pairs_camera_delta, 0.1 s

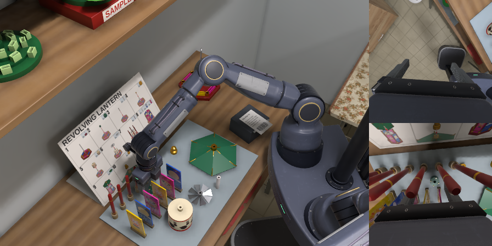R -125 215 1373, -1 65 76, 56 -62 54, 70. L 188 412 815, -1 65 76, -15 -75 64, 110. Base. Camera 1257, 1 -65 -76

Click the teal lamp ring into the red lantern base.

R: position x=-1 y=+14 z=+17 rotation rx=+0.0 ry=-0.1 rz=+0.1 | L: position x=+0 y=+0 z=+0 | base forward=+0 left=+0 turn_left=+0.0
